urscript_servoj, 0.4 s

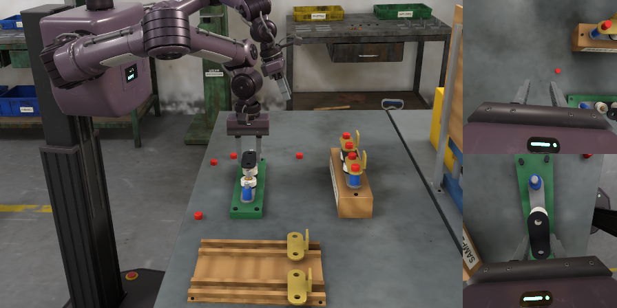R joints 109 15 -116 98 -67 15 72, 461 -32 94, 0 0 -100, -98 -17 0, 39. L joints 120 57 -115 114 -74 -3 -28, 515 262 183, 34 4 -94, 11 -99 0, 41. Torso joints 714. Base. Camera 769 -1266 684, -25 87 -41, 96 26 -4
servoj([1.8965, 0.2535, -2.0216, 1.7036, -1.1688, 0.2599, 1.2573]) # right
rq_move(164) # right
servoj([2.0970, 0.9957, -2.0097, 1.9906, -1.2971, -0.0493, -0.4930]) # left
rq_move(161) # left
set_torso([0.714])
set_base([0.000, 0.000, 0.0000])

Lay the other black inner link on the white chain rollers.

servoj([1.8893, 0.2505, -2.0235, 1.7007, -1.1655, 0.2521, 1.2563]) # right
rq_move(186) # right
servoj([2.0943, 0.9976, -2.0103, 1.9910, -1.2948, -0.0523, -0.4932]) # left
set_base([0.000, 0.000, 0.0002])
